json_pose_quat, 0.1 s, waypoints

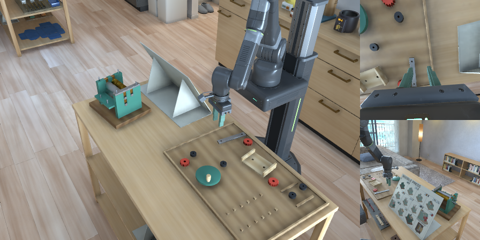R 462 138 110, 0 -1 -100, -9 -100 1, 36. Base. Camera 1235 1060 1073, -41 -66 -63, -85 53 0
{"arm": {"position": [0.462, 0.138, 0.110], "rotation": [0.003, 0.999, -0.046, 0.001], "gripper": 0.036}, "base": [0.000, 0.000, 0.000]}

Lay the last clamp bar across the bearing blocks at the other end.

{"arm": {"position": [0.403, 0.164, 0.087], "rotation": [-0.003, 1.000, -0.019, -0.001]}, "base": [0.000, 0.001, 0.000]}
